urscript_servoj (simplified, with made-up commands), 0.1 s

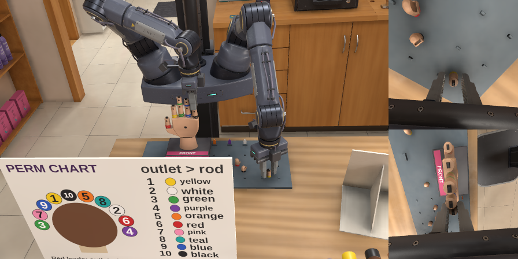R joints -3 44 42 100 -47 69 -17, 414 -5 1011, 0 0 -100, -99 11 0, 15. L joints -9 62 -24 74 1 44 20, 577 228 828, 0 0 -100, -40 92 0, 29. Torso joints 561. Camera 1580 64 1737, -81 -5 -58, 0 100 -9
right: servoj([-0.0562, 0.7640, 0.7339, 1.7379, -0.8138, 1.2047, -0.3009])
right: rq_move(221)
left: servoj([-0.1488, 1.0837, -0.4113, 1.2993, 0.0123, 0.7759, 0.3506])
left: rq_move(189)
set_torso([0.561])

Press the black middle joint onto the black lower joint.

right: servoj([-0.0560, 0.7609, 0.7365, 1.7361, -0.8103, 1.2091, -0.3030])
right: rq_move(189)
left: servoj([-0.1486, 1.0850, -0.4110, 1.2987, 0.0125, 0.7753, 0.3507])
left: rq_move(255)
